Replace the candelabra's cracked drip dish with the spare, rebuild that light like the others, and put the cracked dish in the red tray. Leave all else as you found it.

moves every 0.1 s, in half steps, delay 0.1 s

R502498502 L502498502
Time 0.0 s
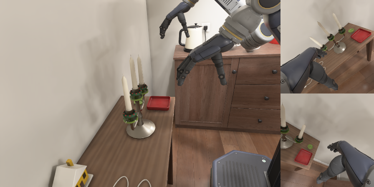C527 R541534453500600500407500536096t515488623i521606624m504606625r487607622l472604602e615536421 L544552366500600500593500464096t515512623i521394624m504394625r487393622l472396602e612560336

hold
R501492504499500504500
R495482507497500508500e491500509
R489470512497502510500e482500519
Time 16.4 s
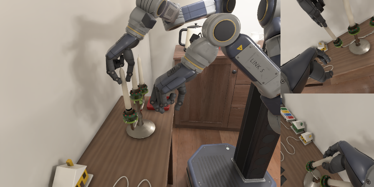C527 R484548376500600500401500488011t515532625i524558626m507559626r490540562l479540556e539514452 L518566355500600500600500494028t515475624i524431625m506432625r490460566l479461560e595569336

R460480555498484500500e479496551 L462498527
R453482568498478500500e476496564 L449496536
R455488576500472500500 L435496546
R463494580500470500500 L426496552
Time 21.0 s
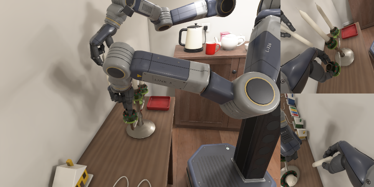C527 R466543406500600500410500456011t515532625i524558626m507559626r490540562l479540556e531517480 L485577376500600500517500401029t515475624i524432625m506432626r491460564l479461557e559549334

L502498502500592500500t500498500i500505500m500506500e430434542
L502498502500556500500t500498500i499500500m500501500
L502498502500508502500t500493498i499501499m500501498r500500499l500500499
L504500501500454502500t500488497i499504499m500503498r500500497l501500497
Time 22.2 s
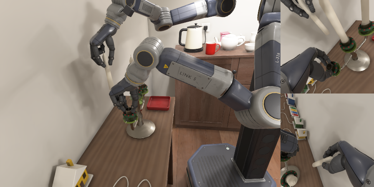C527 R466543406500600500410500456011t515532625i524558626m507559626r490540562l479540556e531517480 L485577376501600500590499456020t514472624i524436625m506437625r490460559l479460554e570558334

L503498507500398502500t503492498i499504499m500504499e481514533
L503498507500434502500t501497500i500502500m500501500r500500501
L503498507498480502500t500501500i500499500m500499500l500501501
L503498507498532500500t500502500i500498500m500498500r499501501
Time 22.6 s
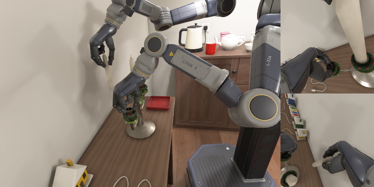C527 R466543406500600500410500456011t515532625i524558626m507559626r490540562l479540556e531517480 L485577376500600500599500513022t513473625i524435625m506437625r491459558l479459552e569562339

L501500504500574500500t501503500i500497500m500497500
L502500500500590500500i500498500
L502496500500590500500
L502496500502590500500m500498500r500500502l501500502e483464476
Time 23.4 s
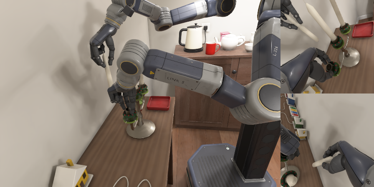C527 R466543406500600500410500456011t515532625i524558626m507559626r490540562l479540556e531517480 L485577376500600500545500411029t514476625i524432625m506431625r490460562l478460556e565552332

L503498503500590500500t501495500i500504500m500504500r500500504l501501503
L502498502500590500500t500494500i500505500m500505500
L502498502502584500500t500499500i500505500m500505500e432440541
L503498503502552500500t500498499i500501500m500500499
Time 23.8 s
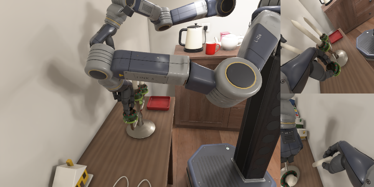C527 R466543406500600500410500456011t515532625i524558626m507559626r490540562l479540556e531517480 L485577376500600500479500402023t515473625i524435625m506435625r490460566l479461560e551541337

L503498503500508502500t500493498i500501499m500501499r500499499l500500499
L504500501498454502500t500487497i499503499m500502499r500500497l501500497
L504500501498412500500t500486497i499505499m500504499
L504498501500396500500t502488497i499505499r500500497l501499497e576558461
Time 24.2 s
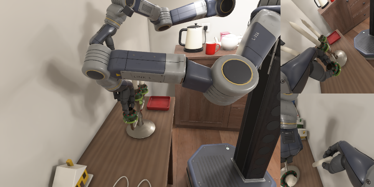C527 R466543406500600500410500456011t515532625i524558626m507559626r490540562l479540556e531517480 L485577376500600500488500401021t514472624i524436625m506436624r490460564l479461558e549540337

L503498503500392500500r500500497l501500497
L503498505500392500500m499505498r500500497l500500498
L503498505500392500500r500500497l500500498
L503498505500392500500
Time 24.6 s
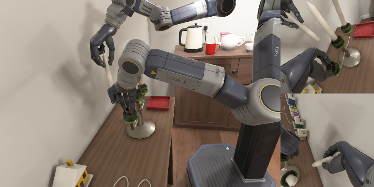C527 R466543406500600500410500456011t515532625i524558626m507559626r490540562l479540556e531517480 L485577376501600500564500423021t514472624i524436625m506436624r490460560l479461555e566552331

L501498504500390502500t504489498r500499497l500499498
L501498504498390502500e497522526
L501498504498400502500
L501498504500438502500t504489497r500499499l500499498
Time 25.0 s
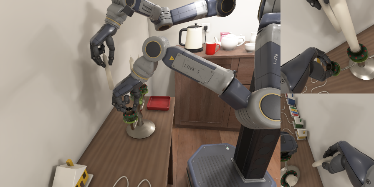C527 R466543406500600500410500456011t515532625i524558626m507559626r490540562l479540556e531517480 L485577376500600500600500495021t514472624i524436625m506436624r490459558l478460553e571560335

L501498504500478500500
Rt501504499i500499500m499497499r500501499l500500499 L501498504498496500500
Lr499499499l500499500
hold
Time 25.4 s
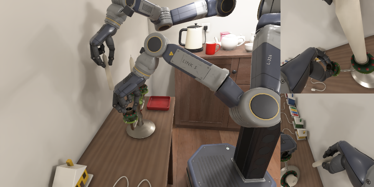C527 R466543406500600500410500456011t516532625i524558626m506558626r490541562l479540556e531517480 L485577376500600501599500514021t514472624i524436625m506436624r490459557l478459551e569561338

Lt503491498i499504499m500503499
L501498504498500500500t501497500i500501500m500501500r501500500
L501498504498504500500t500501500i500499500m500499500l500501500
L501498504498538500500t500502500i500498500m500498500
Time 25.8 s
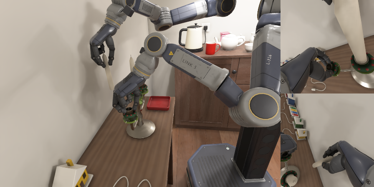C527 R466543406500600500410500456011t516532625i524558626m506558626r490541561l479540555e531517480 L485577376500600500599500514022t514473625i523435625m505436625r490458556l478458551e568561338

L502498502500574500500t501503500i500497500m500497500e517486469
L502498500500588500500i500497500
L502498498500590500500m500499500
L502498500500590500500i500499500r499501502l501501502
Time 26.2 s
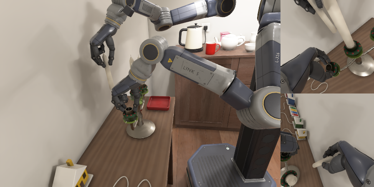C527 R466543406500600500410500456011t516532625i524558626m506558626r490541561l479540555e531517480 L485577376500600500592499461028t515476625i523432625m505433625r491458556l478459551e571559333

L502498500500592500500m500499500r500502506l501501503
L502498502500592500500r500501506
L503498503502592500500m501499501r500500503l501501505
Rt499504499i500498499 L503498503502592500500t500499500r500500502e437448515
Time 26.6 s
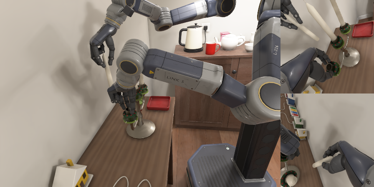C527 R466543406500600500410500456011t516532625i524558626m506558626r490541561l479540555e531517480 L485577376501600500546499411029t515476625i523432625m506432625r491460562l478460554e565551331

L502498502500592502500t500494500i500504500m501503500r500500504l500501505
L502498502500590502500i500505500m500505500
L503498503500584500500t500497500i500505500m500505500
L503498503500552500500t500496499i500501500m500500499
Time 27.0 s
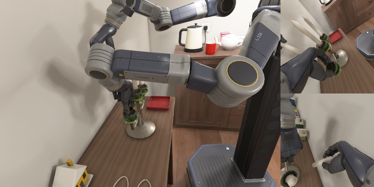C527 R466543406500600500410500456011t515532625i524558625m506558626r490541561l479540555e531517480 L485577376500600500479500402023t515473625i524435626m506435625r490460566l478461560e551540336

L503498503500508500500t500492498i500502499m500501499r500500499l500499498
L504500501500454500500t500487496i499504498m500503498r500500497l501500497e530522474
L504500501498412500500t500487496l501499497
L503498503498394502500t501487497i499505499m500504499r500500497l501499497
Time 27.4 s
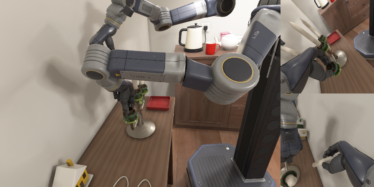C527 R466543406500600500410500456011t515532625i524558625m506558626r490541561l479540555e531517480 L485577376501600500488500401021t514471624i524435625m507436625r491460564l479461558e549539337

L503498505500392502500m500505499r500500497e576558469
L503498505500392500500l500500498
L501498504500392500500t503488497r499500497l500500498
L501498504500394502500
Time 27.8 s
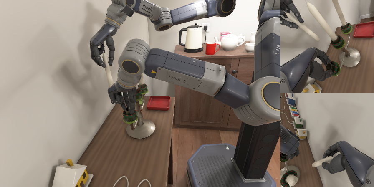C527 R466543406500600500410500456011t515532625i524558625m506558626r490541561l479540555e531517480 L485577376501600500565499424021t513471624i524436625m507436625r491460561l479460555e566551330

L503498505500396502500t504487497r500499497l500499498
L501498504500394500500
L501498504500398500500t503490498i499504499e477514532
L501498504498432502500t501496499i500501499m500502499r500501500
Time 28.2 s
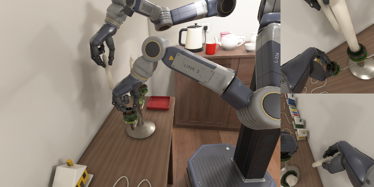C527 R466543406500600500410500456011t515532625i524558625m506558626r490541561l479540555e531517480 L485577376501600501600499493021t514472625i524436625m507436625r490459558l479459552e571558334

L501498504498476502500t500501500i500499500m500499500r499501501l500501501
L501498504498528500500t500502500i500498500m500498500
L503498503498570500500t501502500i500496500m500497500r500500501
L502500498498588500500t501502500m500497500
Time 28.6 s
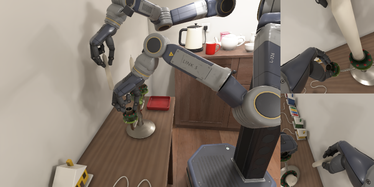C527 R466543406500600500410500456011t515532625i524558625m506558626r490541561l479540555e531517480 L485576377500600500600500496025t513474625i523434625m507434625r490460559l478460553e569559335

L502500498500592500500e500470471
L502498500500592500500r500500502l500500502
L502498500500590500500t501500500r500500504l500500503
L502498502500590500500r500500504l500500503
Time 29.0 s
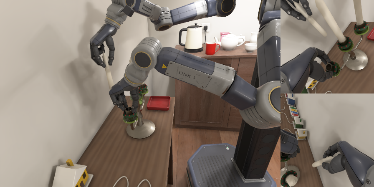C527 R466543406500600500410500456011t515532625i524558625m506558626r490541561l479540555e531517480 L485577376500600500574499433029t514476625i524432625m507431625r490460560l478460554e570554330

L502498502502592500500r500500504l500500503
L502498502502592500500r500500502
L502498502500592502500t500495500i500502500m500503500r500500503l501501503
L503498503500592502500t500494500i500504500m500505500r500500502e427442538
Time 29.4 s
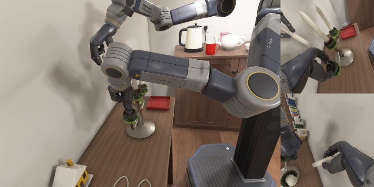C527 R466543406500600500410500456011t515532625i524558625m506558626r490541561l479540555e531517480 L485577376500600500514500401029t515475625i524432625m507431625r490460565l478460558e559546332

L503496503500586500500t500494500m500505500
L502496502500554500500t500499499i500504500m500505500
L501498504500514500500t500495499i500499500m500501500
L503500503498460502500t500490498i500501500m500502499r500500499l500500499
